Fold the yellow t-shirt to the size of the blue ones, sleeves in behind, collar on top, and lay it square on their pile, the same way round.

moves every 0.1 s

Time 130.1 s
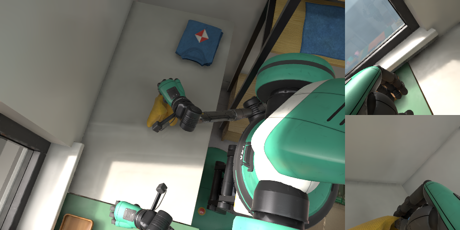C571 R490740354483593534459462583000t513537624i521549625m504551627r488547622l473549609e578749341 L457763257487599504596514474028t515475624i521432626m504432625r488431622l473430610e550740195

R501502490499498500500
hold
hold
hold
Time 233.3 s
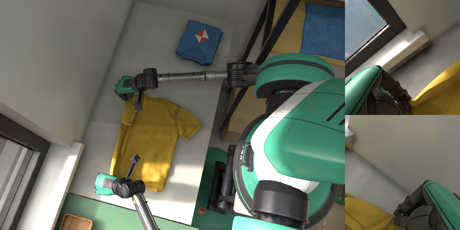C571 R451774364495600502403494522000t515542624i522552626m504549626r487547622l472549609e562737372 L434787283485599503596515478000t515463625i522448626m506449626r487453622l473451610e507725202

R519506497501499505500 L511504497501498505500
R519508497501499505500 L511505498501499505500
R518510497501499506500 L510506498501499506500
R517512497502499506500 L510507498501499506500
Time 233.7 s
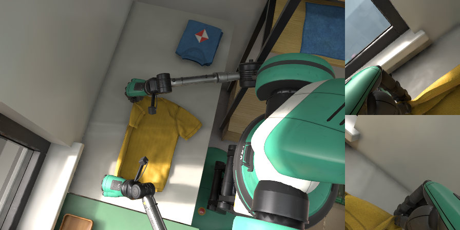C571 R459778363486599503403486521000t515542624i522552626m504549626r487547622l472549609e574739373 L439789281477597505595523480000t515462625i522448626m506449626r487453622l473451610e511727200

R516513497502499506500 L509507498501499505500
R514513497501499506500 L507507499501499505500
R513513498501499505500 L507507499501499504500
R512514498501499505500e517500498 L506507499500499503500
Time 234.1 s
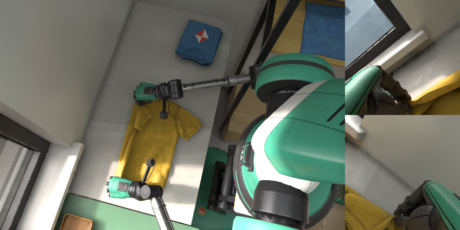C571 R465783362477597505405477519000t515542624i522552626m504549626r487547622l472549609e584740372 L442792281470595506594530482000t515462625i522448626m506449626r487453622l473451610e515730199

R510515499501500505500e516501496 L505506499500499503500
R509516499501500505500 L505506499500500503500
R508515498501500504500 L504506500501500503500
R507515499501500504500 L503505500501499503500
